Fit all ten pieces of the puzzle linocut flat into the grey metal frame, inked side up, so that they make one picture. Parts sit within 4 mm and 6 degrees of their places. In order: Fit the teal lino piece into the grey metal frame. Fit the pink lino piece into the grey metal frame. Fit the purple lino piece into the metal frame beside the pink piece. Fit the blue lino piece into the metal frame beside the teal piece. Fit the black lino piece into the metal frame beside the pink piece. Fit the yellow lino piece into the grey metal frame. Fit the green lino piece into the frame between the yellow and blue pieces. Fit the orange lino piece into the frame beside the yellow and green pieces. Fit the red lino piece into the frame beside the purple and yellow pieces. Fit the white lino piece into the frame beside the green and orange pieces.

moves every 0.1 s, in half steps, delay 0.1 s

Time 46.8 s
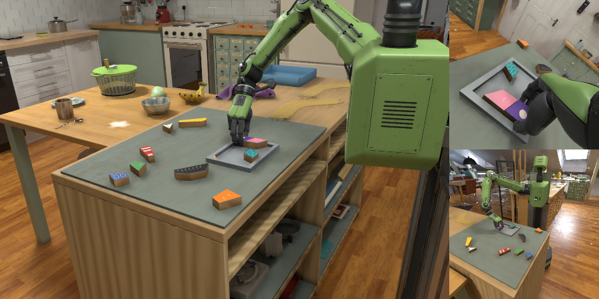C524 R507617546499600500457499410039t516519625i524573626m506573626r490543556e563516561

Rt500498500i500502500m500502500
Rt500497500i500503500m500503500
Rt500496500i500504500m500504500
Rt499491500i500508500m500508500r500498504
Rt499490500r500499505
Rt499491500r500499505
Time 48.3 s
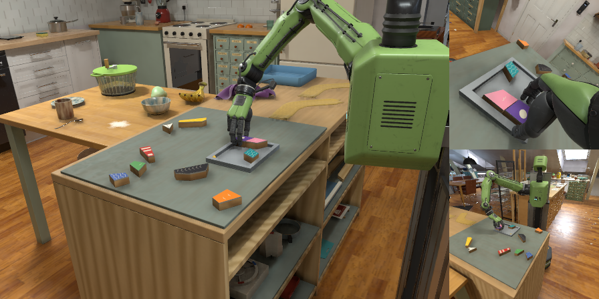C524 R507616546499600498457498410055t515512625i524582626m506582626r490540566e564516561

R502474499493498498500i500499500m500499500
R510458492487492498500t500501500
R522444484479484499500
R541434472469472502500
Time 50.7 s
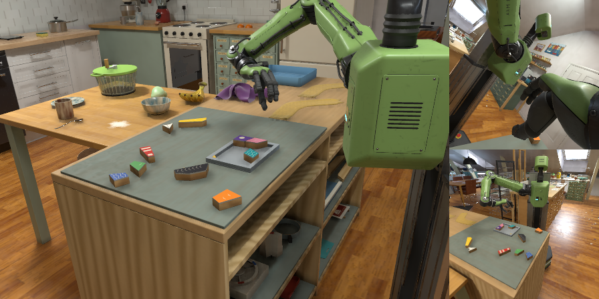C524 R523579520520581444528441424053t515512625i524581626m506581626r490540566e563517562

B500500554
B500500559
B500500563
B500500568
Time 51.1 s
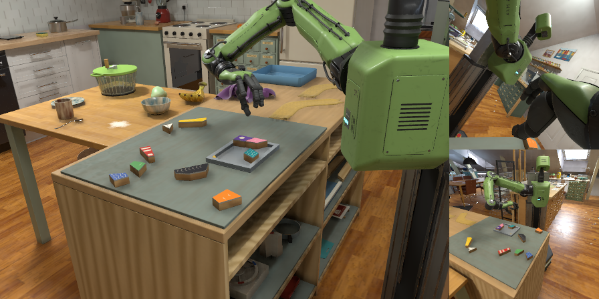C524 R511579506529581449541441430053t515512625i524581626m506581626r490540566e542517555

B500500572
R500500498 B500500575
B500500578
B500500580
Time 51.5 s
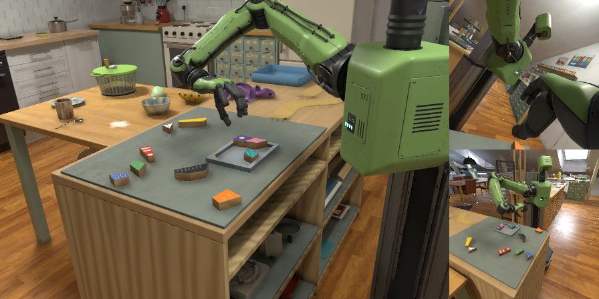C524 R498579486540581457555441441053t515512625i524581626m506581626r490540566e518517541

B500500582
B500500583
B500500585
B500500585
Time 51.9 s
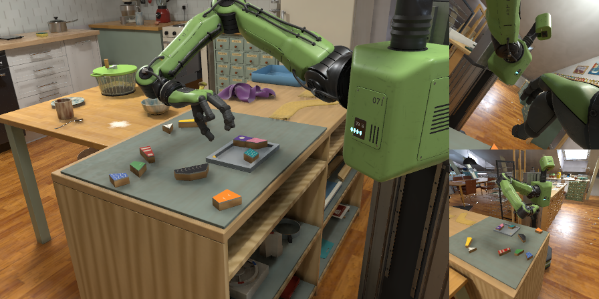C524 R490579461550581468568441457053t515512625i524581626m506581626r490540566e495517519

B500500585
B500500584
B500500583
B500500582
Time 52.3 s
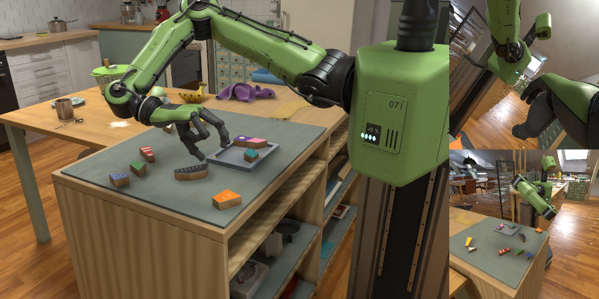C524 R488579434556581482577441476053t515512625i524581626m506581626r490540566e479517491

B500500580
B500500577
B500500574
B500500570
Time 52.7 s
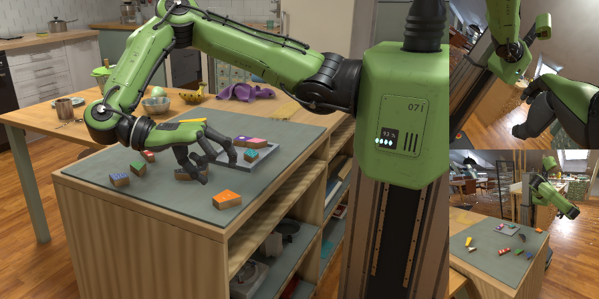C524 R493579410559581495581441494053t515512625i524581626m506581626r490540566e470517463

B500500566
B500500561
B500500557
B500500553
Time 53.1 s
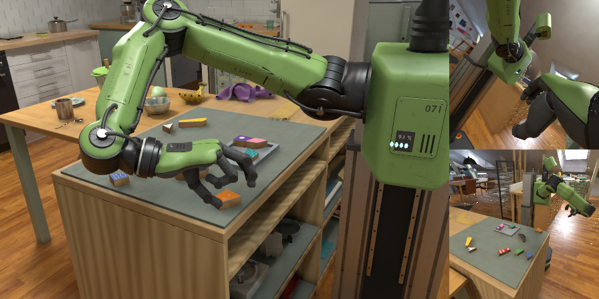C524 R500579391559581506580441510053t515512625i524581626m506581626r490540566e468517440

B500500547
B500500541
B500500535
B500500529
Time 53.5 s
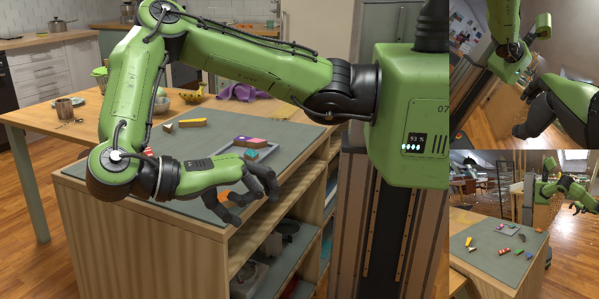C524 R507579380557581514578441520053t515512625i524581626m506581626r490540566e469517423

B500500522
B500500516
R498500500 B500500510
hold
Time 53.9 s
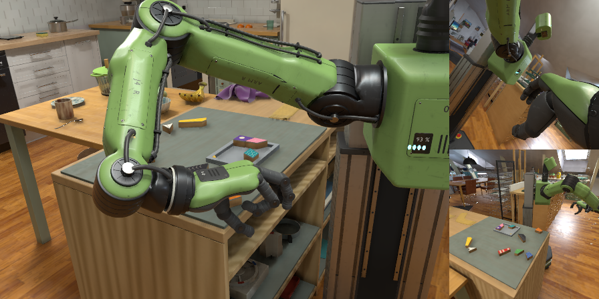C524 R511579375556581517577441524053t515512625i524581626m506581626r490540566e470517417

B503500497
B507500491
B512500484
B517500478
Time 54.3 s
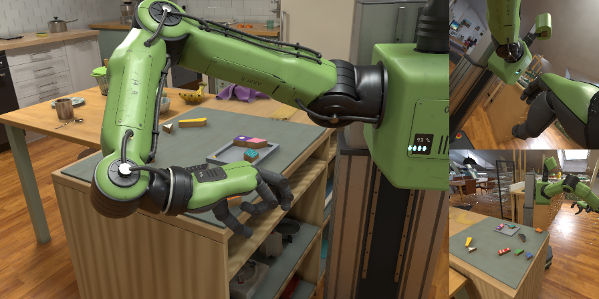C524 R509579374557581516578441522053t515512625i524581626m506581626r490540566e469517417

B523500472
B527499467
B532499461
B536499457
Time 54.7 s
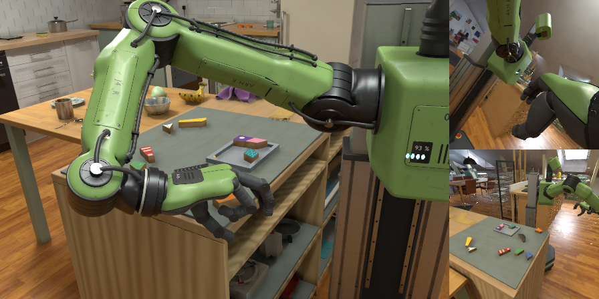C524 R500579372558581510579441515053t515512625i524581626m506581626r490540566e465517418

B540498452
B544498446
B548498443
B552497438
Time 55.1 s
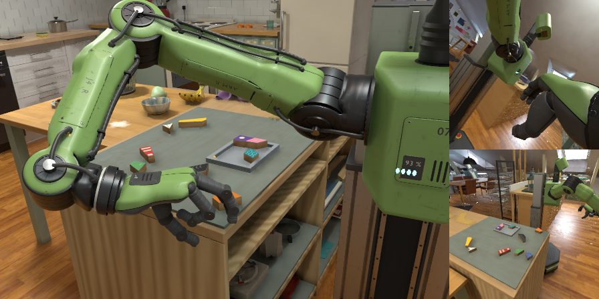C524 R486579369559581501581441502053t515512625i524581626m506581626r490540566e458517420

B555497433
B558496431
B561496428
B563496425
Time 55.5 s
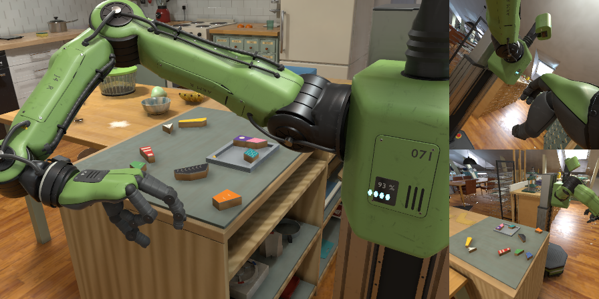C524 R466579369558581488579441485053t515512625i524581626m506581626r490540566e450517424

B565495423
B567495420
B569495419
B570494418
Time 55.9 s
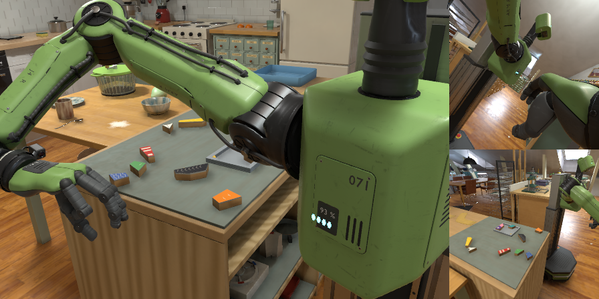C524 R444579373553581475573441466053t515512625i524581626m506581626r490540566e442517431

B571494416
B571494416
R499500502 B571494417
B571494417
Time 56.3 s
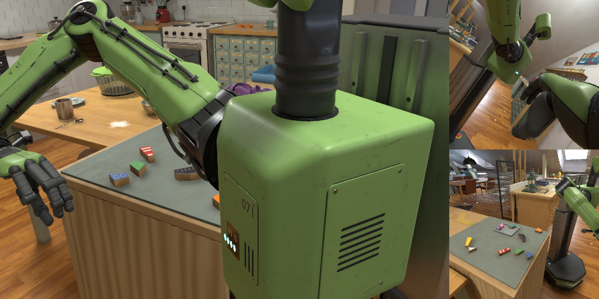C524 R422579384545581462562441448053t515512625i524581626m506581626r490540566e435517441

B571494417
B569494418
B567494421
B566495423
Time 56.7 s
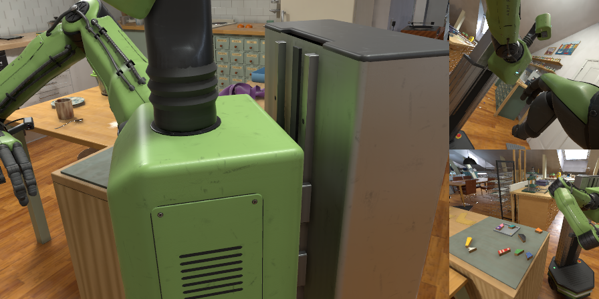C524 R405579400534581452547441434053t515512625i524581626m506581626r490540566e432517452

B565495425
B563495426
B559495430
B556496434
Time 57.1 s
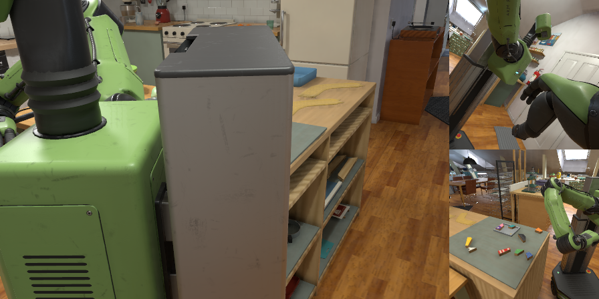C524 R392580418522581445531441425053t515512625i524581626m506581626r490540566e431517462

B553496438
B551496441
B547497446
B543497453
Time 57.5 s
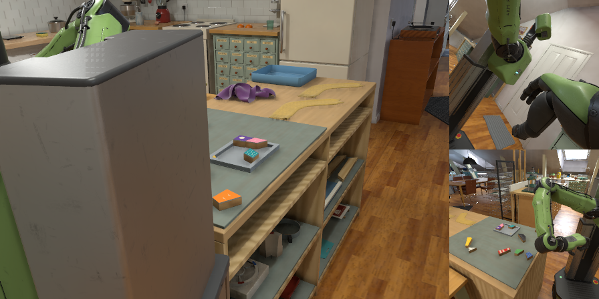C524 R386580434511581442516441421053t515512625i524581626m506581626r490540566e431517470

B538497457
B534498462
B530498470
B525499475
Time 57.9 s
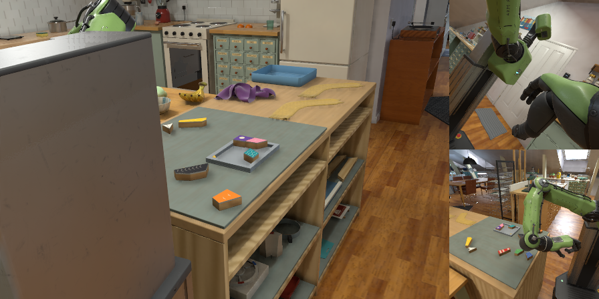C524 R383579446504581441506441420053t515512625i524581626m506581626r490540566e433517476

B520499481
B515499486
R501498497 B511499490
B506499494
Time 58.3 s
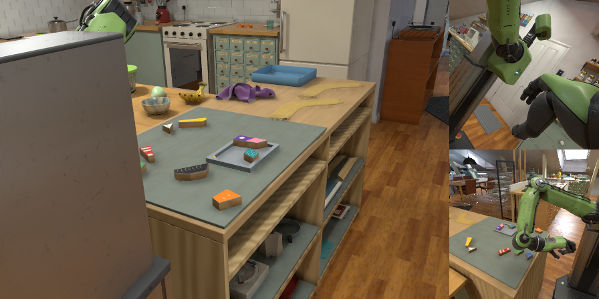C524 R382579451500581441502441419053t515512625i524581626m506581626r490540566e433517478

hold
hold
hold
hold
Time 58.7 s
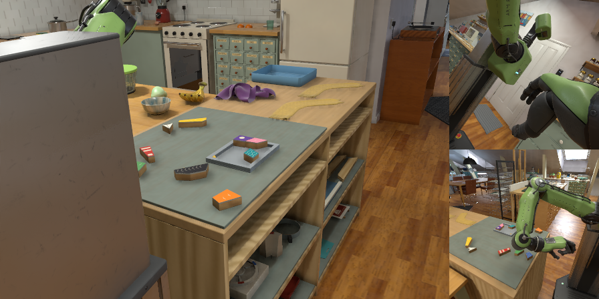C524 R381579451500581441502441419053t515512625i524581626m506581626r490540566e433517478

hold
hold
hold
hold
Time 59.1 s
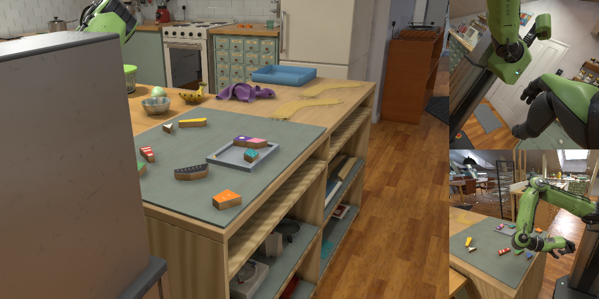C524 R382579451500581441501441419053t515512625i524581626m506581626r490540566e433517478

hold
B500500500
B504500496
B513500487
B524500479
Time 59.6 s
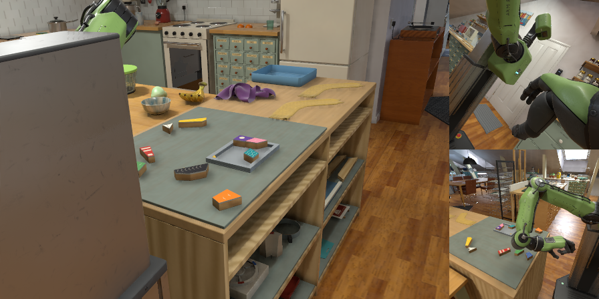C524 R383579452499581441500441419053t515512625i524581626m506581626r490540566e435517479

B533500474
B542499468
B550499458
B556498451
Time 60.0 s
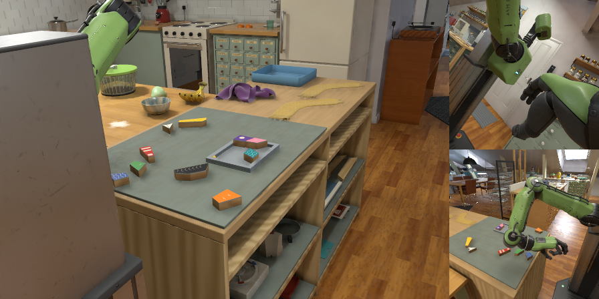C524 R380579464493581442491441420053t515512625i524581626m506581626r490540566e434517486

B560498444
B564498440
B567497437
B568497433
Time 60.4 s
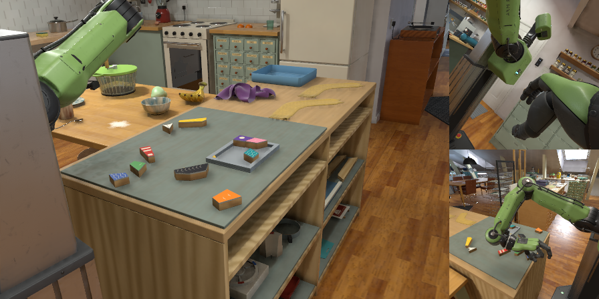C524 R377579484483581444477441422053t515512625i524581626m506581626r490540566e434517496

R501500501 B567497434
B564497437
B560497440
B554498446
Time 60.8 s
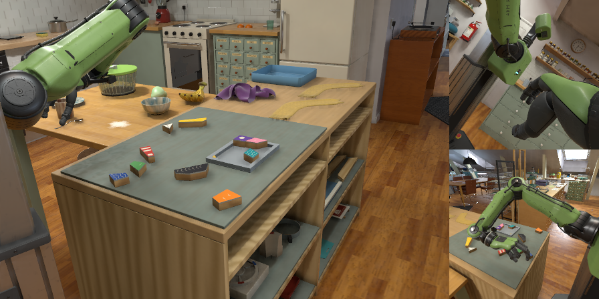C524 R378579506472581448462441429053t515512625i524581626m506581626r490540566e437517506

B547498453
B540499459
B531499468
B522499478
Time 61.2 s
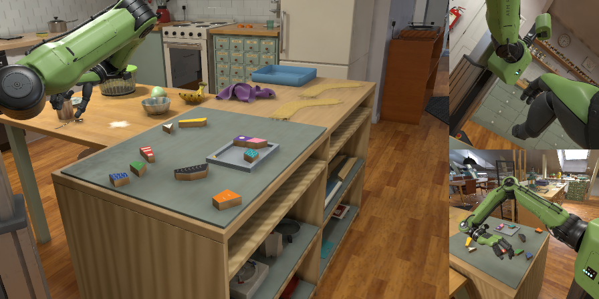C524 R382579520465581452453441434053t515512625i524581626m506581626r490540566e440517511

B511500489
B503500494
B499500487
B499500474
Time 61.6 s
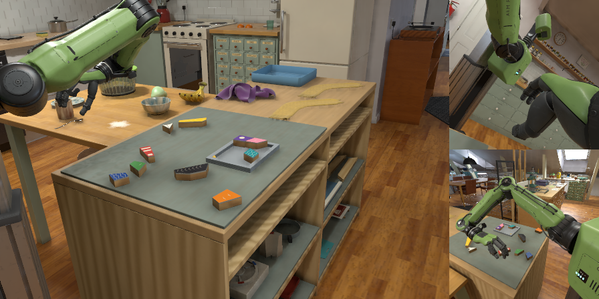C524 R383579523464581453451441436053t515512625i524581626m506581626r490540566e441517512

B500500461
B500500451
B500500443
B500500435
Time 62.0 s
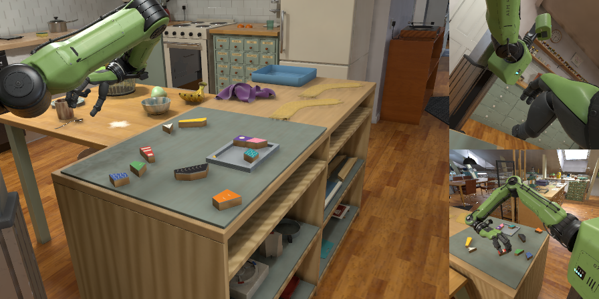C524 R396579519458581458444441442053t515512625i524581626m506581626r490540566e453517499

B500500429
R500500500 B500500425
B500500423
B500500423
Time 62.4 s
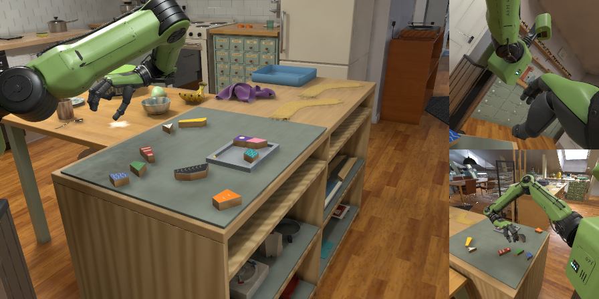C524 R416579508450581468433441456053t515512625i524581626m506581626r490540566e468517475

B500500426
B500500430
B500500436
B499500444
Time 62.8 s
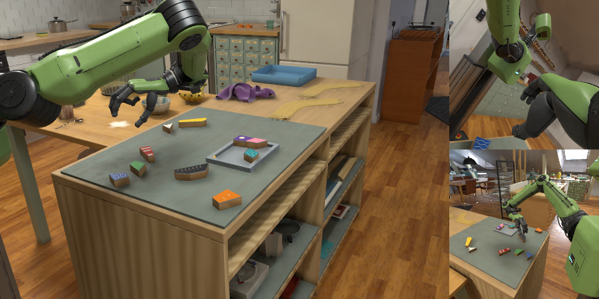C524 R433579492444581480424441472053t515512625i524581626m506581626r490540566e476517450

B499500453
B500500464
B500500476
B500500489
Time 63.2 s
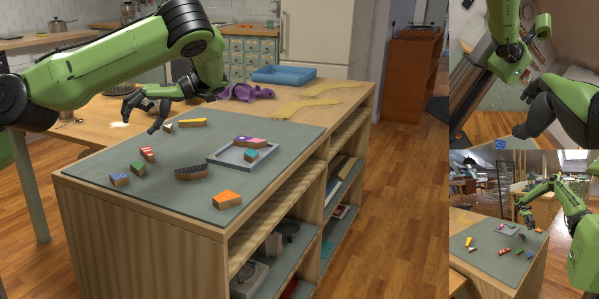C524 R442579481442581487421441482053t515512625i524581626m506581626r490540566e479517436

hold
R498500501
hold
hold
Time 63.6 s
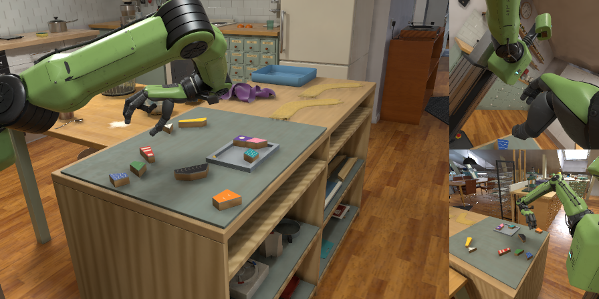C524 R442579480442581488421441483053t515512625i524581626m506581626r490540566e479517435

R487510506503498495500
R473524513505496488500
R452542521507494477500
R439558525511490469500
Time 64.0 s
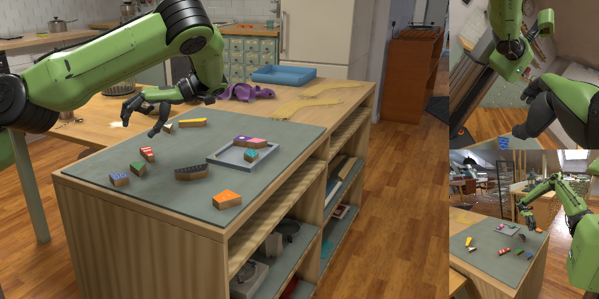C524 R438583482448584489418446480053t515512625i524581626m506581626r490540566e476513441

R432572523517486461500
R434576516521484460500
R446570508522484462500
R459558502522486468500
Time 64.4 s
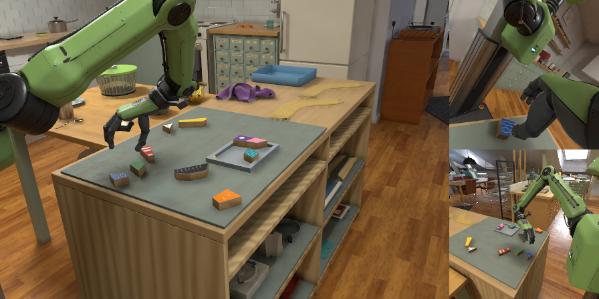C524 R425599486474597495410474465053t515512625i524581626m506581626r490540566e464502459

R475540499518490478500
R485524498512492486500
R493512498
hold
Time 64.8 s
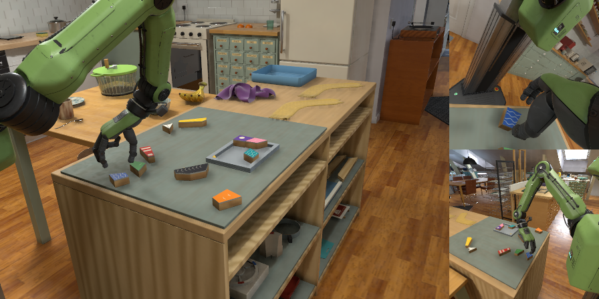C524 R421607487490599505410493456053t515512625i524581626m506581626r490540566e458499465

R500500500500500500500
hold
R498498501
R496494501507498502500
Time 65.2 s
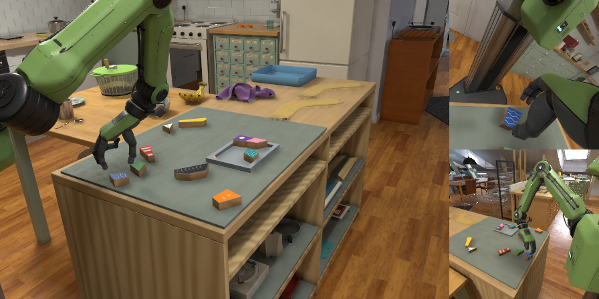C524 R421608487490599505410493456053t515512625i524581626m506581626r490540566e458499465

R493488504513496502500
R490482507520494504500
R484476509525490505500
R486476509521490502500
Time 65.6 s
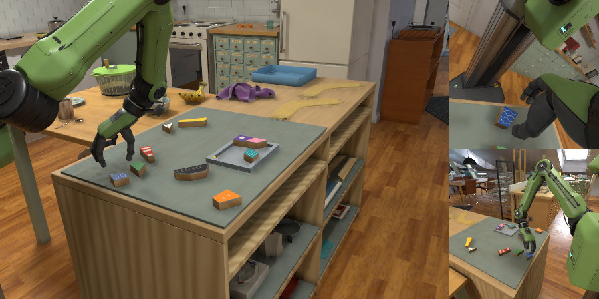C524 R419604488487598516412496452053t515512625i524581626m506581626r490540566e460496460

R489482505515492502500
R495490504509496501500
hold
hold
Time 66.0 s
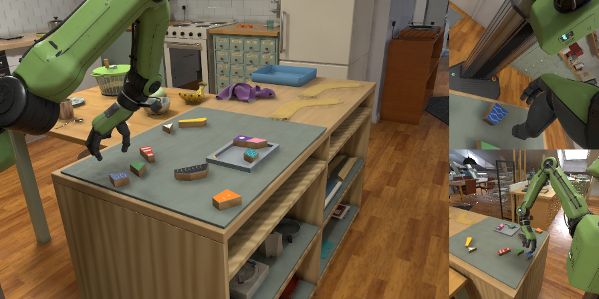C524 R417601490486596525415501448053t515512625i524581626m506581626r490540566e459495456

hold
B500500498
B500500491
B500500480
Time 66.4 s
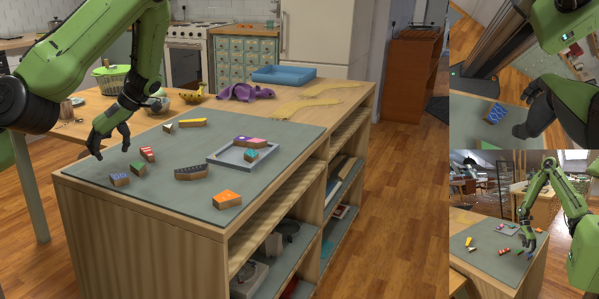C524 R418601490486596525414501448053t515512625i524581626m506581626r490540566e459495455

B500500475
B500500482
hold
hold
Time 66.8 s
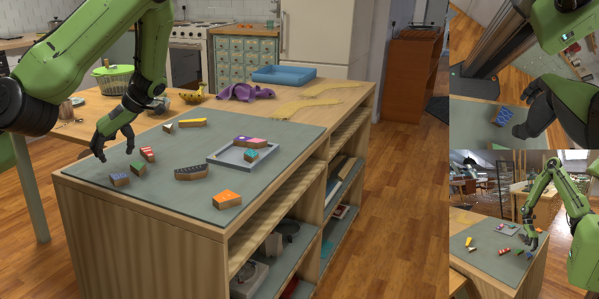C524 R422601486487596526411500453053t515512625i524581626m506581626r490540566e461495449

B500500500
R500506500e500506500
R500518500e500520500
R500528500e500530500
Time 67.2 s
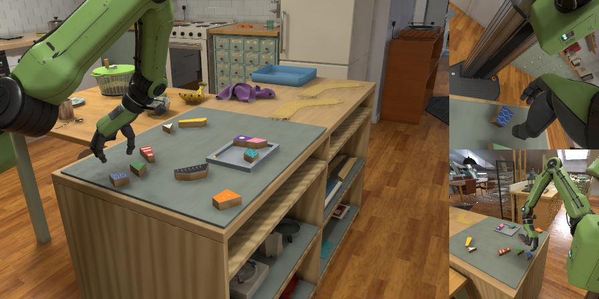C524 R421602486487596526411501454053t515512625i524581626m506581626r490540566e461497450

R500528500e500528500
R500516500e500516500
hold
hold
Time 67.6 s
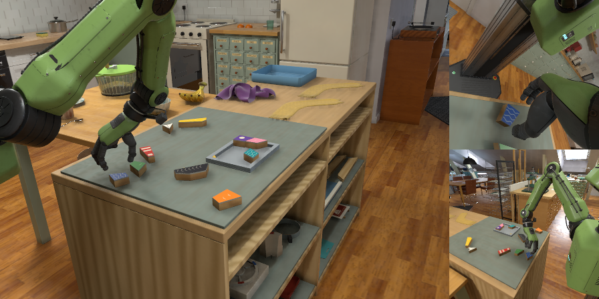C524 R421607486487596526411500454053t515512625i524581626m506581626r490540566e461501449

hold
hold
R498514501503500501500
R497528499504500500500
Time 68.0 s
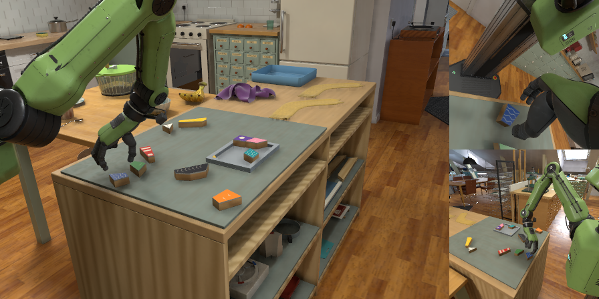C524 R421608486487595527411501454053t515512625i524581626m506581626r490540566e462501450

R497540499506500500500
R498544501510502498500t500504500i500496500m500495500
R497536499508502499500t500505500i500495500m500494500
R499524498506500500500i500494500m500494500
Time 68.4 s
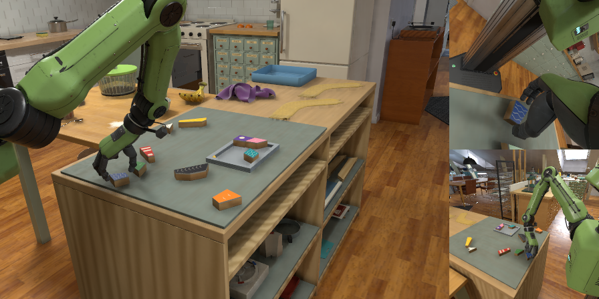C524 R421616486488594532411504455047t515515625i524578626m506577626r490540566e465507452

R500512500t500504500i500494500m500494500
Rt500504500i500494500m500494500
Rt500504500i500494500m500494500
Rt500499500i500493500m500499499
